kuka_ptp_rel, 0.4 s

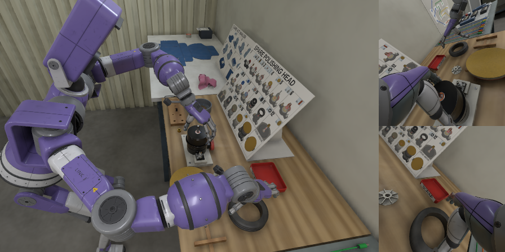R joints 107 57 -69 70 86 -59 -11, 647 -367 61, 0 0 -100, 94 34 0, 96, tips 15 -34 108, 21 128 109, 4 129 110, -13 129 106. L joints 128 24 -93 102 71 -61 46, 534 -57 103, 0 0 -100, -78 62 0, 96, tips 15 12 123, 21 -105 125, 4 -106 126, -13 -107 122. Torso joints 366. Base. Camera 369 -699 703, 15 75 -65, 98 -17 3

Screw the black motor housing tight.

R: PTP_REL {A1 0.08, A2 0.02, A3 0.01, A4 0.09, A5 -0.05, A6 -0.07, A7 0.09}
R: GRIP(95.5)
L: PTP_REL {A1 2.12, A2 -13.28, A3 -1.52, A4 -5.22, A5 -5.13, A6 -28.90, A7 47.27}
